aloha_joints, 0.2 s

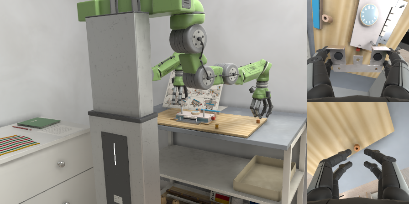R joints 16 20 57 19 40 -119 54, 597 -348 64, 0 0 -100, 87 -50 0, 29, tips 18 -22 146, 18 23 146, -18 23 146, -18 -23 147. L joints -10 -4 80 33 53 -139 78, 538 115 117, 0 1 -100, -97 -25 0, 126, tips 18 76 145, 18 -75 145, -18 -75 146, -18 76 145. Torso joints 694. Base. Camera -973 -782 485, 79 58 -21, 58 -81 -5
[-0.182, -0.065, 1.388, 0.574, 0.922, -2.425, 1.356, 1.00, 0.018, 0.076, 0.145, 0.018, -0.075, 0.145, -0.018, -0.075, 0.146, -0.018, 0.076, 0.145, 0.282, 0.342, 1.000, 0.340, 0.697, -2.069, 0.942, 0.23, 0.018, -0.022, 0.146, 0.018, 0.023, 0.146, -0.018, 0.023, 0.146, -0.018, -0.023, 0.147, 0.694, 0.000, 0.000, 0.000]

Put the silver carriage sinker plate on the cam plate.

[-0.208, -0.116, 1.411, 0.616, 0.943, -2.453, 1.237, 0.95, 0.018, 0.061, 0.150, 0.018, -0.049, 0.152, -0.018, -0.046, 0.153, -0.018, 0.047, 0.152, 0.282, 0.340, 1.001, 0.341, 0.697, -2.068, 0.941, 0.23, 0.018, -0.022, 0.146, 0.018, 0.023, 0.146, -0.018, 0.024, 0.147, -0.018, -0.023, 0.147, 0.694, 0.000, 0.000, 0.000]
